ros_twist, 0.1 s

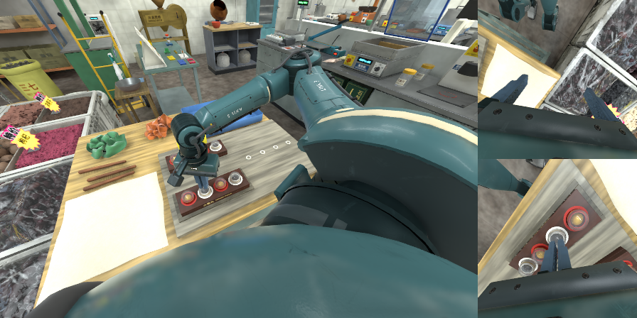R 360 -191 88, 0 0 -100, 80 60 0, 5. L 336 246 246, 0 0 -100, 0 100 0, 110. Base. Head -47 47. Camera 83 -58 511, 46 -50 -73, -73 -68 0

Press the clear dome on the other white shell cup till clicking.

right_twist: {linear: {x: -0.001, y: -0.002, z: -0.026}, angular: {x: 0.00, y: 0.00, z: 0.00}}
right_gripper: {position: 0.007}
left_twist: {linear: {x: 0.000, y: 0.000, z: 0.000}, angular: {x: 0.00, y: 0.00, z: 0.00}}
left_gripper: {position: 0.110}
cmd_vel: {linear: {x: 0.000, y: 0.000}, angular: {z: 0.00}}
head: {pan: 0.00, tilt: 0.00}
